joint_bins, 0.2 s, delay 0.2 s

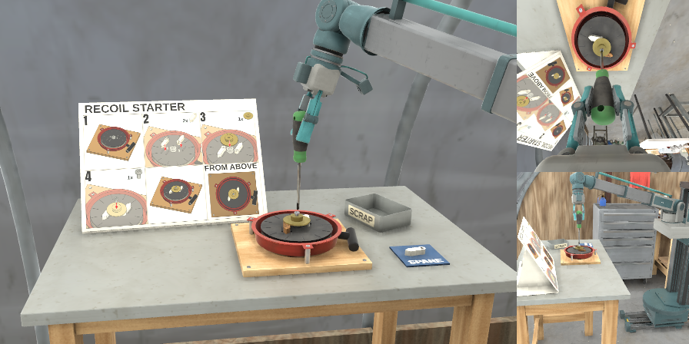R joints -26 103 237 234 16 -96 -63, 859 467 1109, -2 30 -96, -100 -4 1, 32. Torso joints 624. Camera -147 705 1341, 95 -14 -29, -15 -99 1

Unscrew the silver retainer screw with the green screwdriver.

121 128 126 126 100 131 222 61 128
